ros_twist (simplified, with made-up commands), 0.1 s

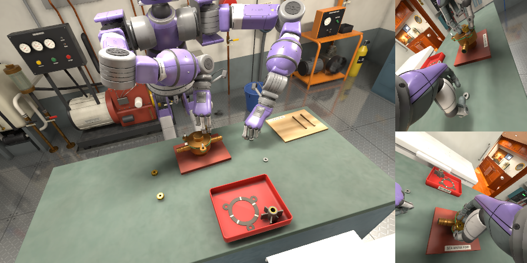R 385 52 113, 0 1 -100, 91 -41 0, 29, tips 16 25 124, 23 69 126, 6 69 125, -10 40 66. L 417 225 24, 0 0 -100, -50 87 0, 16, tips 17 -26 106, 17 -69 108, 6 -44 74, -10 -40 66. Base. Camera 952 -94 607, -74 14 -66, 28 95 -12

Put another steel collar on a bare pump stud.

right_twist: {linear: {x: -0.006, y: -0.002, z: -0.005}, angular: {x: -0.01, y: -0.01, z: 2.04}}
right_gripper: {position: 0.030}
right_thumb: {thumb_x: 0.000, thumb_y: 0.000, thumb_z: 0.000}
right_index: {index_x: 0.000, index_y: 0.000, index_z: 0.000}
right_middle: {middle_x: 0.000, middle_y: 0.000, middle_z: 0.000}
right_ring: {ring_x: 0.000, ring_y: 0.000, ring_z: 0.000}
left_twist: {linear: {x: 0.000, y: 0.000, z: 0.000}, angular: {x: 0.00, y: 0.00, z: 0.00}}
left_gripper: {position: 0.016}
left_thumb: {thumb_x: 0.000, thumb_y: 0.000, thumb_z: 0.000}
left_index: {index_x: 0.000, index_y: 0.000, index_z: 0.000}
left_middle: {middle_x: 0.000, middle_y: 0.000, middle_z: 0.000}
left_ring: {ring_x: 0.000, ring_y: 0.000, ring_z: 0.000}
cmd_vel: {linear: {x: 0.000, y: 0.000}, angular: {z: 0.00}}
